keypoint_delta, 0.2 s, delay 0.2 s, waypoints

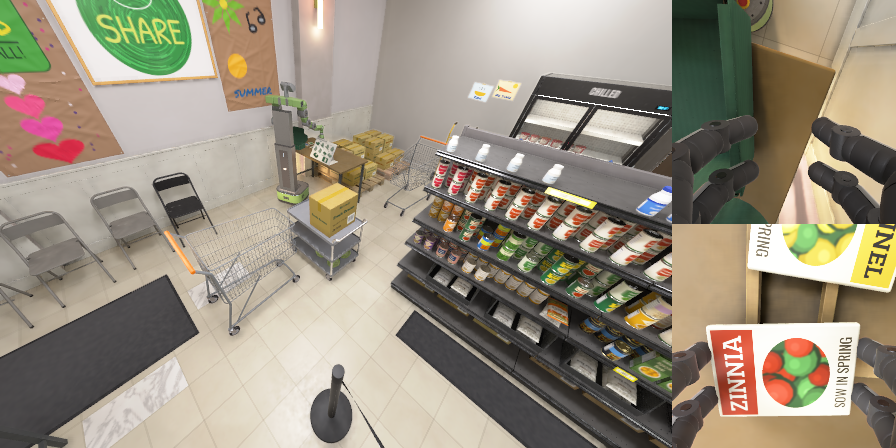R -175 1395 3757, 0 100 0, -80 0 61, 99, tips 19 -57 147, 18 58 148, -18 57 147, -18 -58 147. L -716 1340 3741, 0 100 0, -88 0 48, 37, tips 18 27 146, 18 -27 146, -18 -26 146, -18 27 146. Base. Camera 1438, 3 64 77, 100 -5 0

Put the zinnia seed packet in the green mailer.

R500481500488499507512499491t500508501i500488501m500488501r500513501 L499499499505501497497500502t500500500i500500500m500500500r500499500 B500500500
